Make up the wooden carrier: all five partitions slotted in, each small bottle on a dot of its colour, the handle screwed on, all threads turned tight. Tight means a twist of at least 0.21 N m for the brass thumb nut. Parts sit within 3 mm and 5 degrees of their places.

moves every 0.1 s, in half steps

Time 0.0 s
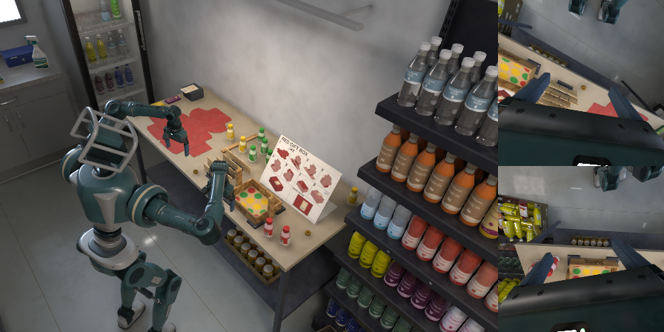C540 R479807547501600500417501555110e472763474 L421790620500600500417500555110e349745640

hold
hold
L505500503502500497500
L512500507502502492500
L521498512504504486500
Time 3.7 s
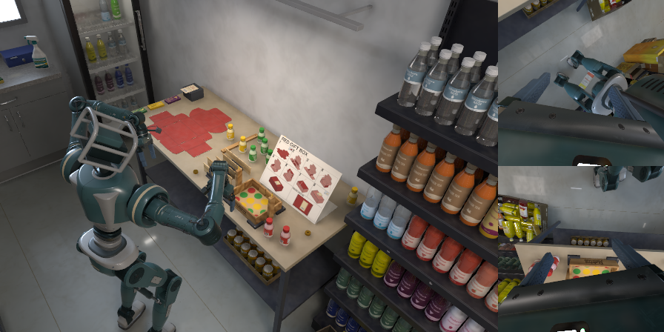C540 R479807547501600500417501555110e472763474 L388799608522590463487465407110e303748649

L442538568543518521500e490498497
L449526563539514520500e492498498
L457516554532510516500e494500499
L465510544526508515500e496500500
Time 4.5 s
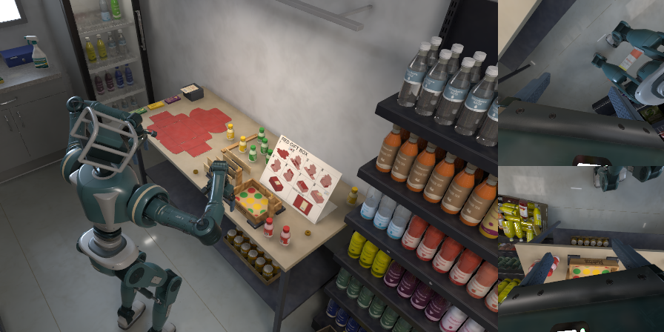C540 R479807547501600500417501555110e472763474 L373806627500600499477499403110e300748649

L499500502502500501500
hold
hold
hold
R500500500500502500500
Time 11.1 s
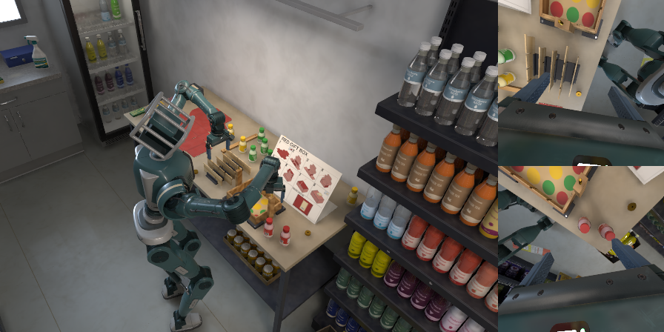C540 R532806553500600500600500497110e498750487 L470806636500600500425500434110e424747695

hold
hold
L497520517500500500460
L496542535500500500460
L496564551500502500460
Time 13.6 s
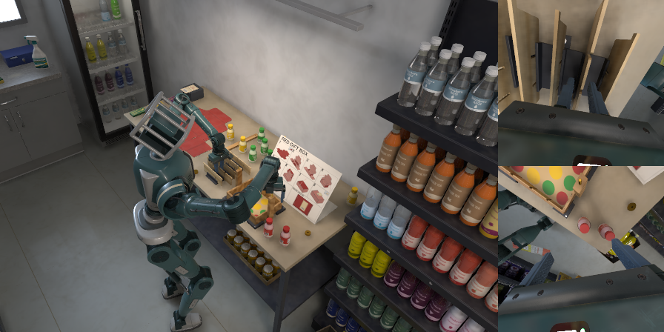C540 R533806553500600500600500497110e498749487 L469857661500600499423500436026e415773707

hold
L500500500502500501474
hold
hold
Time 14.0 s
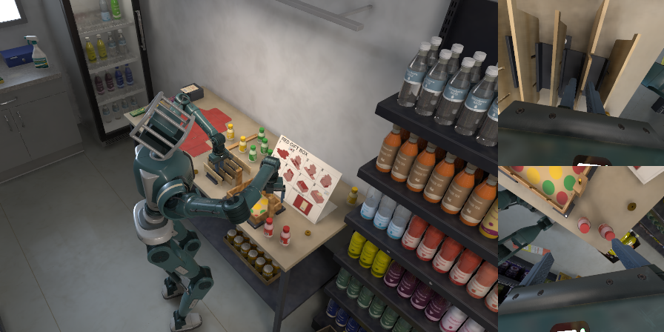C540 R533806553500600500600500497110e498749487 L469857661500600500423500436015e416773706

hold
hold
hold
hold
hold
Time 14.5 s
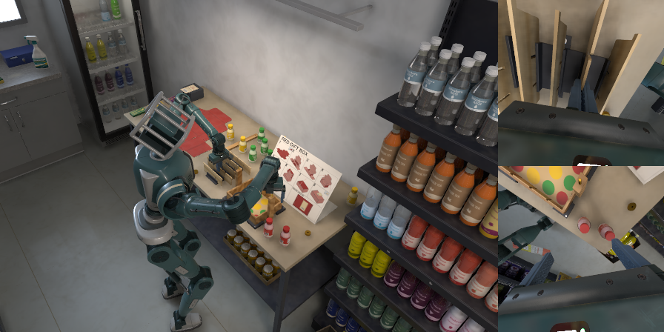C540 R533806553500600500600500497110e498749487 L469857661500600500423500436003e416773706

L500472500
L500442500
L501416498
L501406494
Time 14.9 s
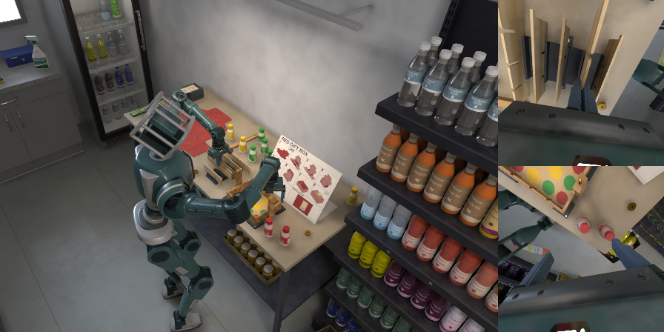C540 R533806553500600500600500497110e498749487 L469844661500600500423500436003e413770707

L506418466
L511444434500500500500e543460481
L517470411e573458471
L522484399e590466460
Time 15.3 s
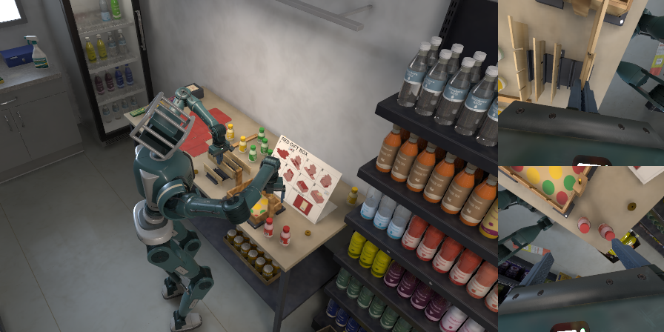C540 R533806553500600500600500497110e498750487 L471833647500600501423501436003e420762703

L528494396e598474451
L536500398e599480442
L547502403e596486435
L556502408e590492430
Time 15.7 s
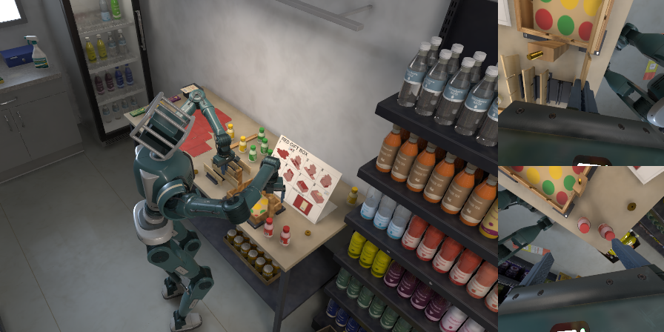C540 R533806553500600500600500497110e498750487 L479833626500600500423500436003e441757690

L564504417
L572506424
L581510432
L586512439
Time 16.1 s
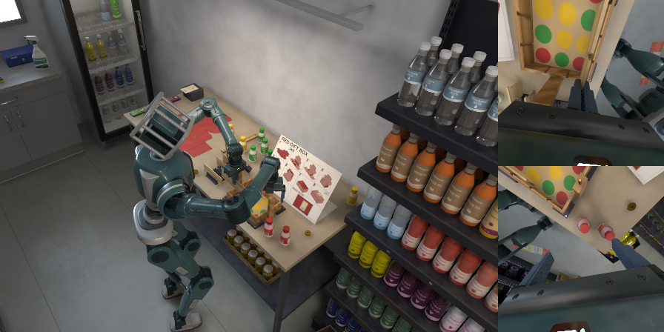C540 R533806553500600500600500497110e498750487 L495834610499600500423499436003e457759675

L590516448
L589518455
L572522468
L549524480
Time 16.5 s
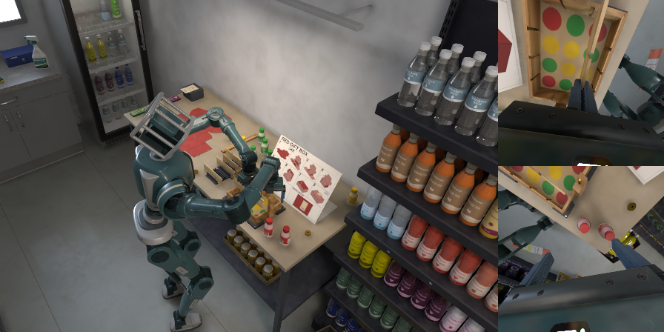C540 R533806553500600500600500497110e498750487 L509838601499600500423499436003e467765660

L526516492
L510506499
hold
hold
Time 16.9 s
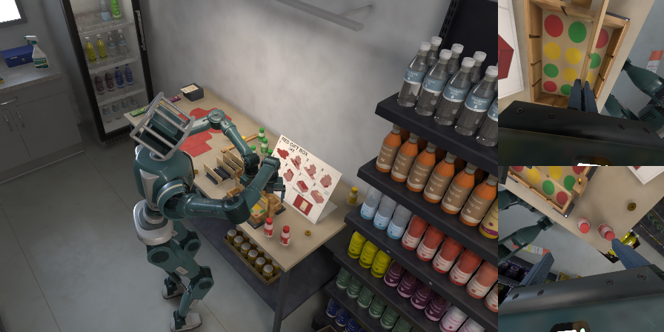C540 R533806553500600500600500497110e498750487 L513840600500600500423500436003e468767658

hold
hold
L499510502
L498520503
L499526502
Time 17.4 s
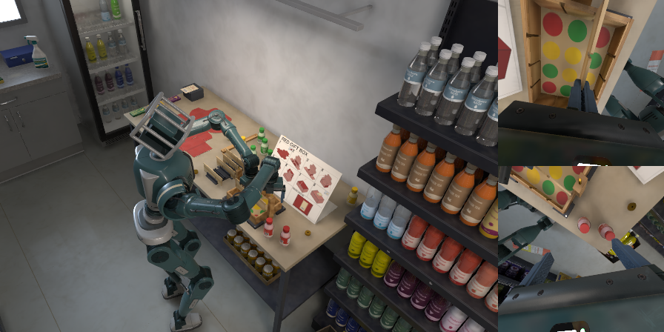C540 R533806553500600500600500497110e498750487 L512843600500600500423500436003e469768658

L500526500
L500536500
L500546500
L500552500e506524494
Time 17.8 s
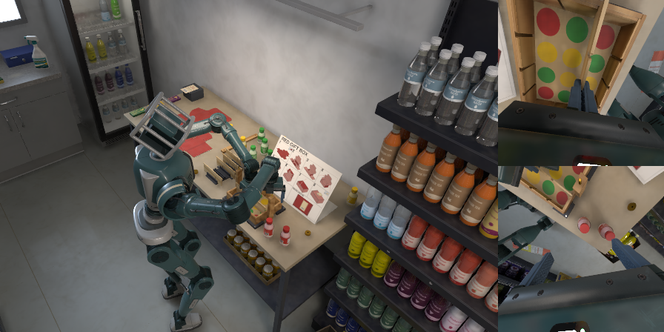C540 R533806553500600500600500497110e498750487 L512851600500600500423500436003e469772658

L500550500e504518493
L500532500e502510497
Le501504498
hold
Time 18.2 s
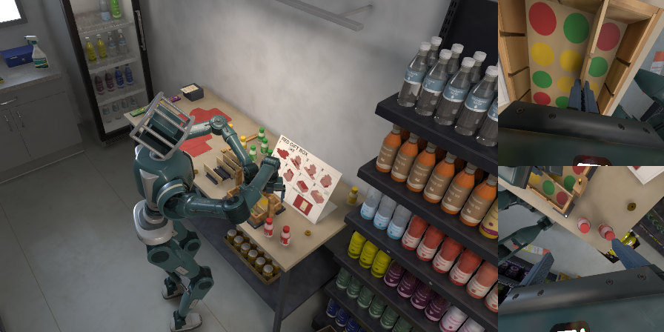C540 R532805553500600500600500497110e498750487 L512856600500600500423500436003e470774656

hold
L500502500498500499517
hold
L499502502500500500500
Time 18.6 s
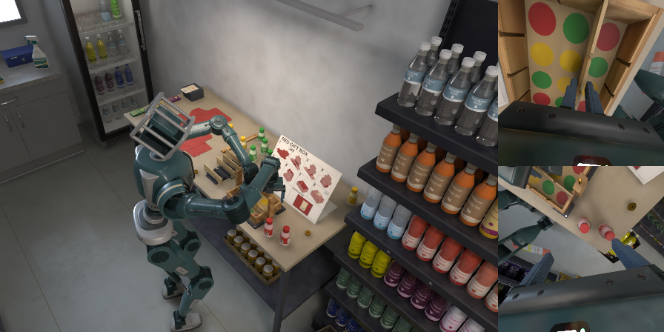C540 R533806553500600500600500497110e498750487 L512857600500600499423500436016e470775657

hold
L500494500
L500470500
L501440503500500500506
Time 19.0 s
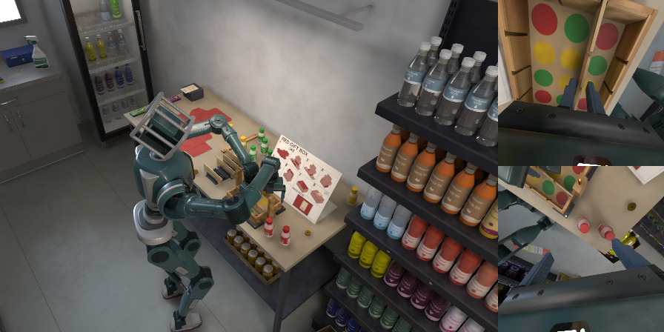C540 R533806553500600500600500497110e498750487 L512853601500600500423500436020e470773657

L504414514
L505404531
L512412558
L517432582
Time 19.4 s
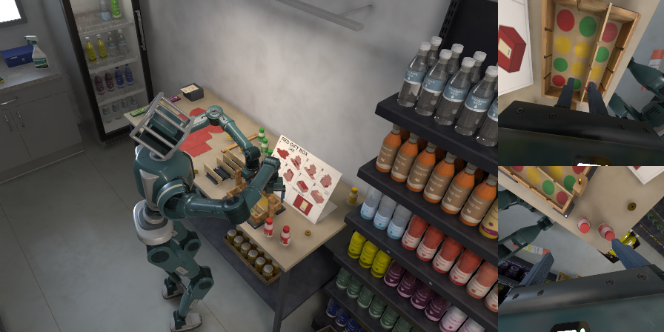C540 R533806553500600500600500497110e498750487 L514836607500600500423500436026e466764663

L518454601
L515470609
L508484613
L498494615
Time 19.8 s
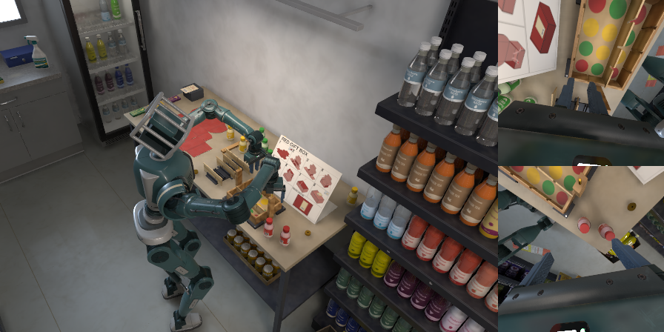C540 R533806553500600500600500497110e498750487 L517829629500600500423500436026e458762675

L486502615
L478510612
L469516609e443506557
L460520604e438504554
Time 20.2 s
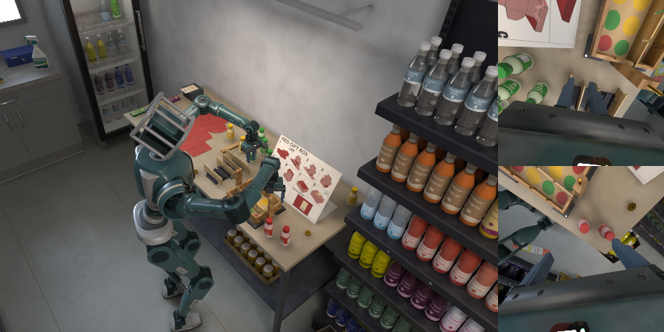C540 R533806553500600500600500497110e498750487 L512831656500600500423500436026e447764688

L451524599
L446528596
L439532592
L439536585
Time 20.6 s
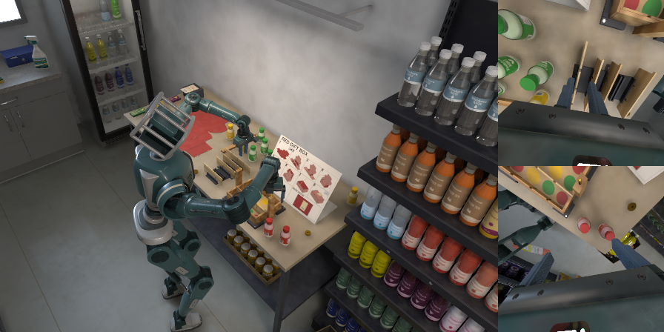C540 R533806553500600500600500497110e498750487 L502836673501600500423500436026e432767699

L450538566
L468536544
L483522520499500502500
hold
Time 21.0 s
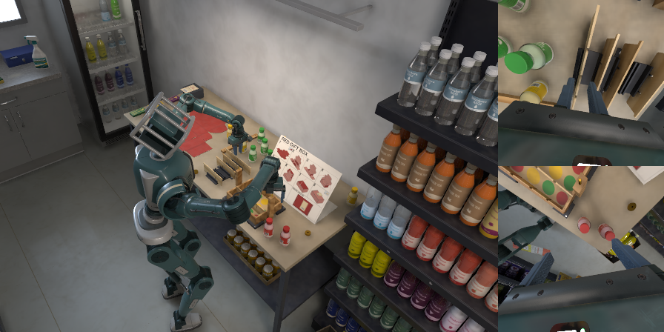C540 R533806553500600500600500497110e498750487 L495843684500600499423500436026e424771704

hold
hold
L502520501
L503540499501500498500
L503548499
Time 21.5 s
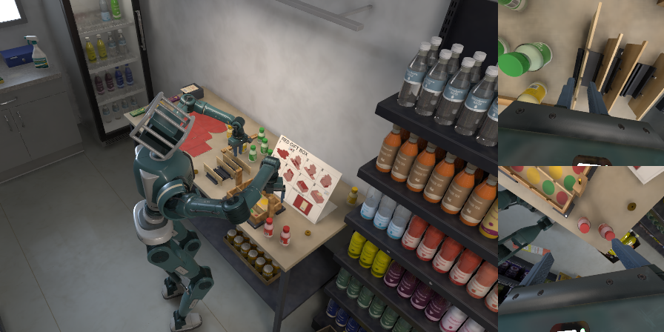C540 R533806553500600500600500497110e498750487 L495847684500600500423500436026e425773704

L501546498e511510497
L500544500
L500538500
L500524500
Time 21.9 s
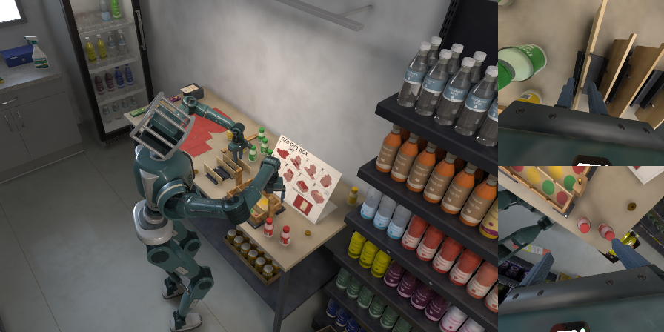C540 R533806553500600500600500497110e498750487 L495856684500600500423500436026e427776703

hold
L500500500
L500500500500500500474
hold
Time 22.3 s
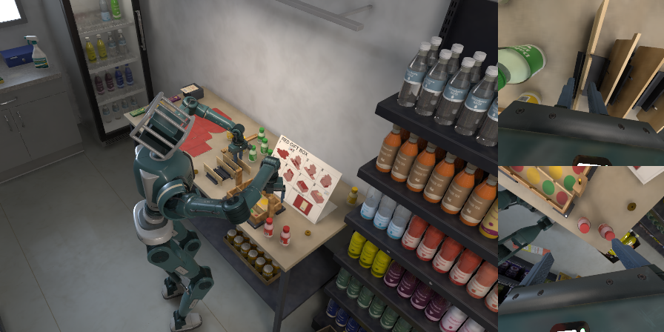C540 R533806553500600500600500497110e498750487 L495857684501600500423500436026e427776703

L500500500
hold
hold
hold
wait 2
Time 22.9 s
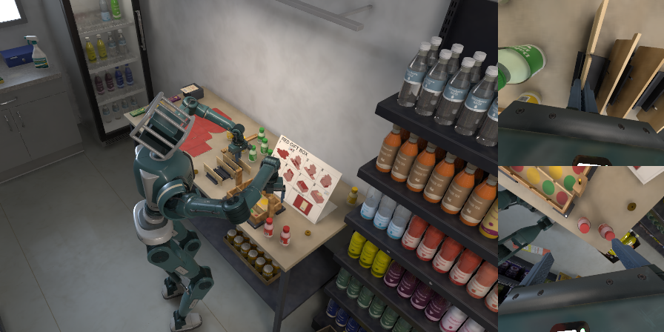C540 R533806553500600500600500497110e498750487 L495857684501600500423500436003e427776703

L500472500
L501444494
L512432468
L524438440
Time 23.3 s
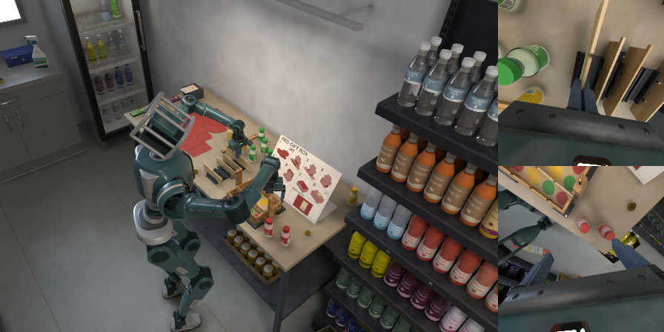C540 R533806553500600500600500497110e498750487 L495849683501600500423500436003e426773703

L534450418
L537462408
L538474404e563478460
L539480402e566482455
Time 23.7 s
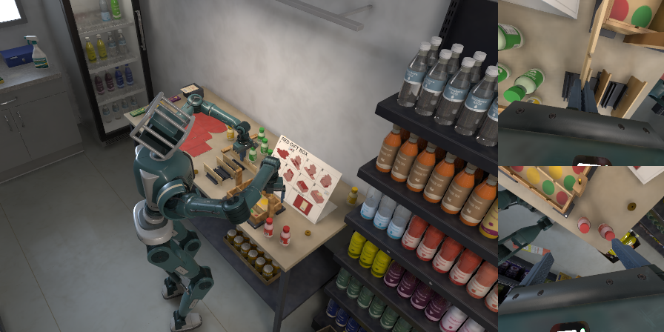C540 R533806553500600500600500497110e498750487 L503839663500600500423500436003e437768696

L539484402e566486450
L539488402e563490447
L539492402
L539494402
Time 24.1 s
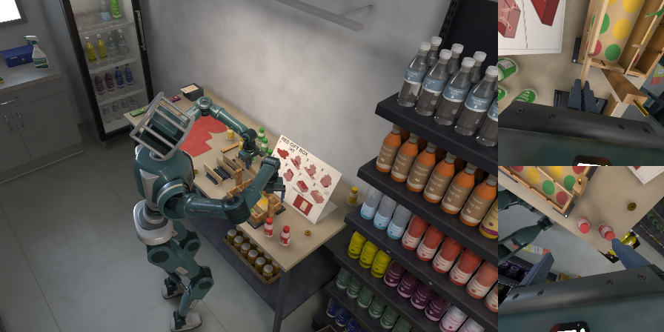C540 R533806553500600500600500497110e498750487 L511837642500600500423500436003e451766685

L539496402
L539500402
L539504402
L537510406
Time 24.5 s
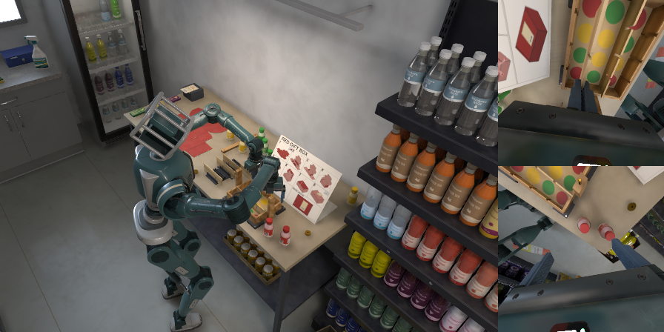C540 R533806553500600500600500497110e498750487 L519836621500600500423500436003e463767670

L529516427
L519520451
L509514477
hold
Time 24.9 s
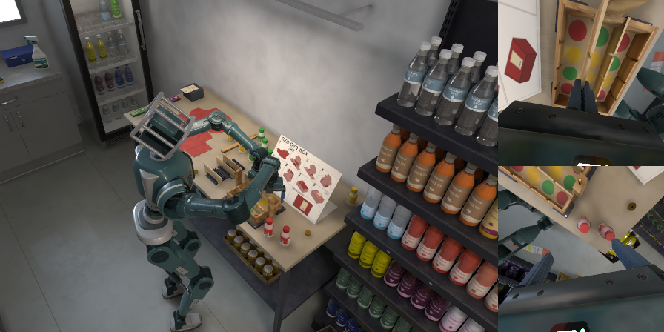C540 R533806553500600500600500497110e498750487 L523840610500600500423500436003e469770660

hold
hold
hold
L502512501
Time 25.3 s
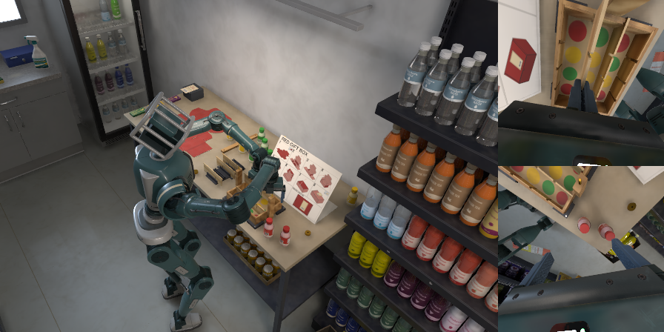C540 R533806553500600500600500497110e498750487 L523840609500600499423500436003e468770660

L502524501
L500528500
L500526500
L500534500
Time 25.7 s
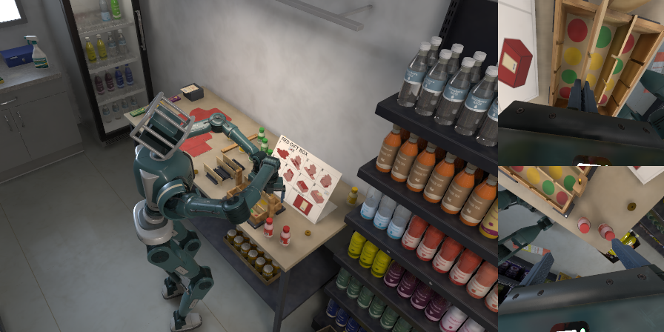C540 R533806553500600500600500497110e498750487 L523846609500600499423500436003e469773659

L500546500e507520492
L500554500e507526492
L500552500500500500500e504522493
L500534500e504516493
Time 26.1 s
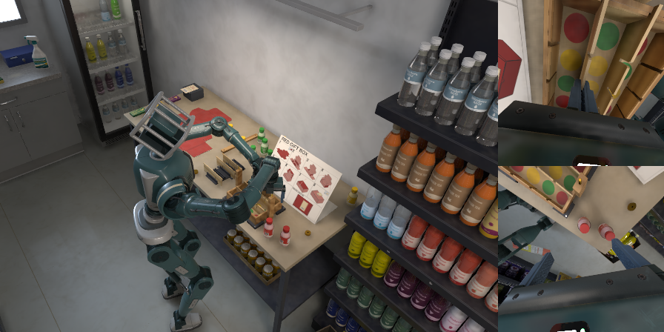C540 R533806553500600500600500497110e498749487 L523855609500600500423500436003e470778658

hold
hold
hold
L500504500500500500517
hold
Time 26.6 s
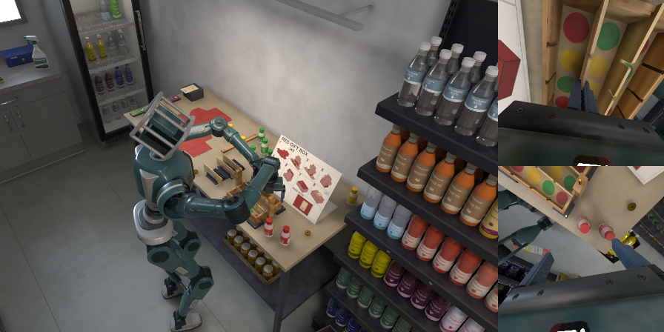C540 R532806553500600500600500497110e498750487 L523856609500600499423499436005e470778658

hold
hold
R497500498500500500460 L500494500
R479506485500500500460 L500468500
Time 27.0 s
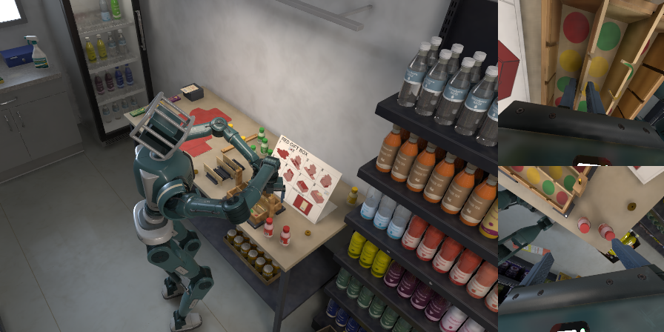C540 R532806553500600500600500497110e498750487 L523857609500600500423499436020e470778658

R455514469500500500460 L500438500500500500506
R433522452500500500460 L493410500
R423524446500500500460 L481396501
R432522454500500500466 L462396506
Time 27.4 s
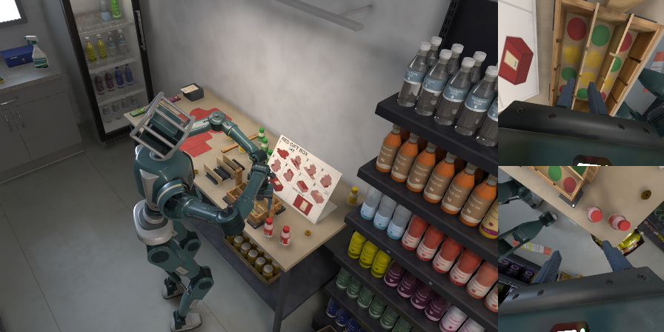C540 R522809546501600500600499497078e492755475 L522843610500600500423500436026e468769660

R450516466 L439408509
R473508482 L419428513
L404450518
L393472528
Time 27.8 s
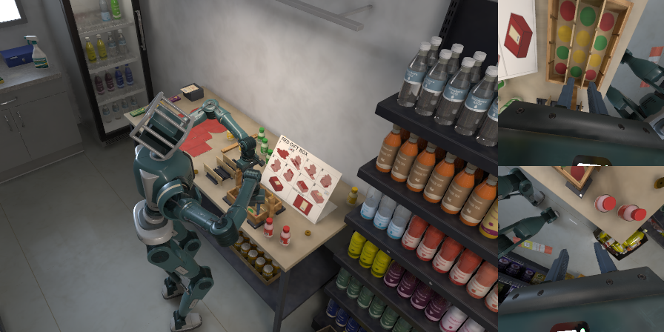C540 R513812540501600500600499497048e488759470 L506824612501600500423500436026e459758671

L391490536
L397506546e435488568
L402518556e429498570
L408528567e424512571
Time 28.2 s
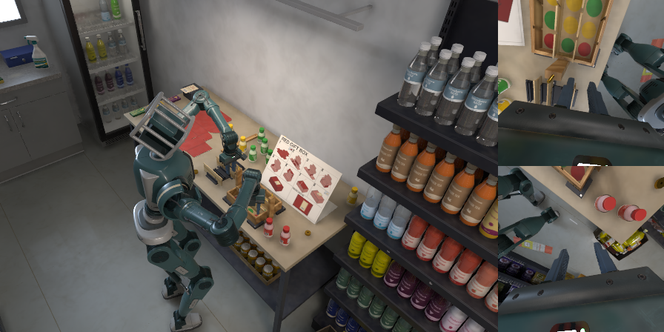C540 R513812540501600500600499497048e488759470 L487823620501600500423501436026e446755686

Re497492501 L417536574e418522570
L428542580e412532567
L433546586e404536562
L441550589
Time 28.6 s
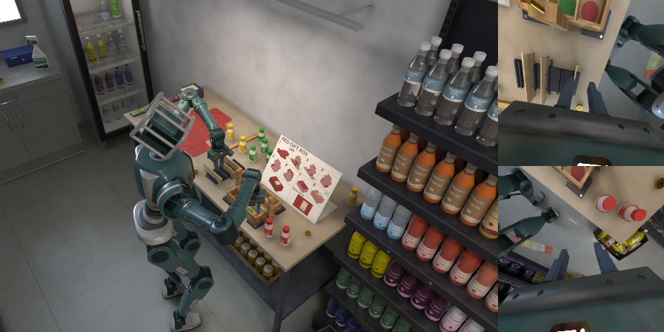C540 R513812540500600500600500498048e488758470 L470831637501600500423500436026e427761700

L449552584
L462550566
L475542543
L488526521
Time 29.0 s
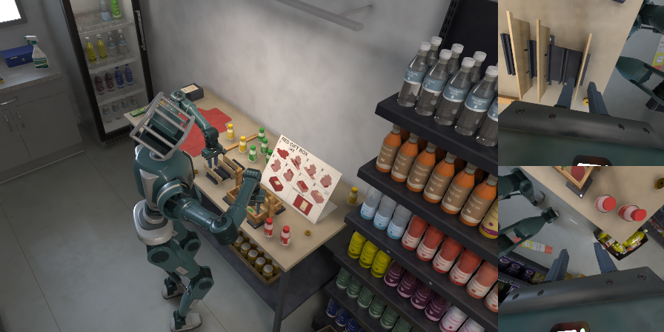C540 R513812540501600500600499498048e488758470 L461841652500600500423500436026e411770707

hold
hold
hold
L502518501
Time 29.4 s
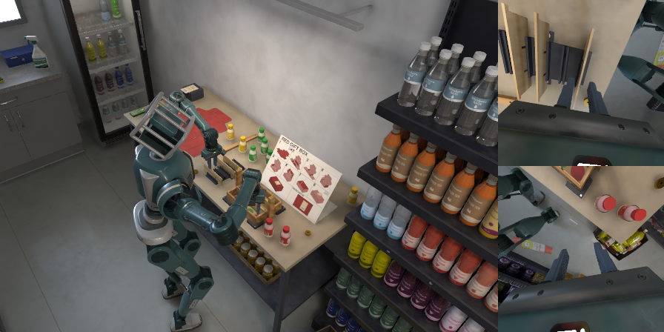C540 R513812540501600500600499497048e488758470 L460843654500600500423500436026e410771707

L501536503
L499544502
L499542502e513510498
L500542500
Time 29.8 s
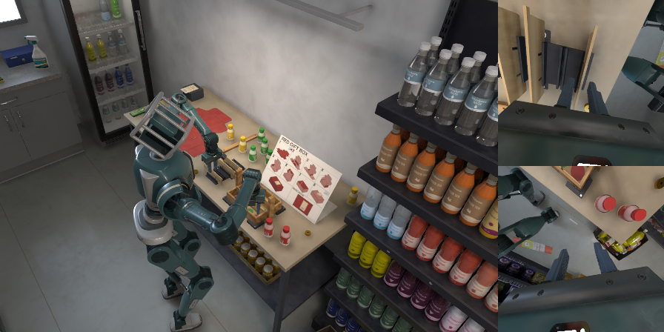C540 R513812540501600500600499498048e488758470 L460851654500600500423500436026e412773707

L500536500
L500522500
hold
hold
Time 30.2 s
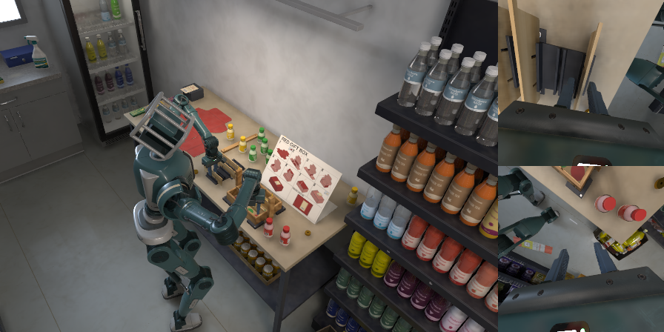C540 R513812540501600500600499498048e488758470 L460857654500600500423500436026e413775707

L500500500500500500474
hold
hold
hold
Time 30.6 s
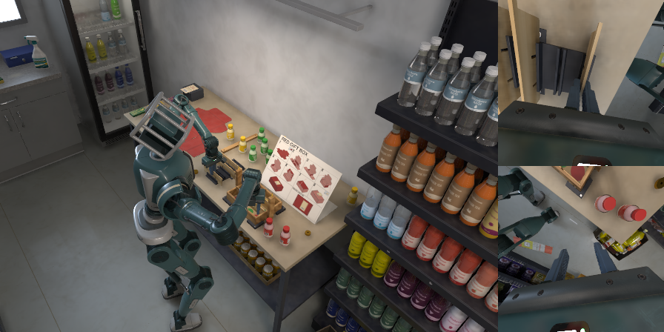C540 R513812540500600500600500498048e488758470 L460857654500600500423500436004e413775707

hold
hold
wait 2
L500472500500498500500
L502442497500494500500
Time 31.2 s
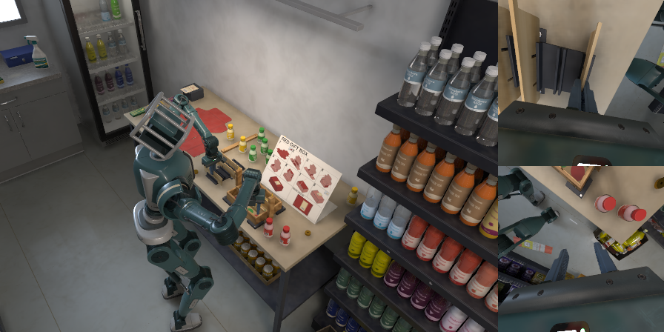C540 R513812540500600500600500497048e488758470 L460856654500600500423500436003e413774707

L512424475500484500500
L523424453500472500500e542456483
L531436435500464500500e569452473
L535454428500462500500e580460466
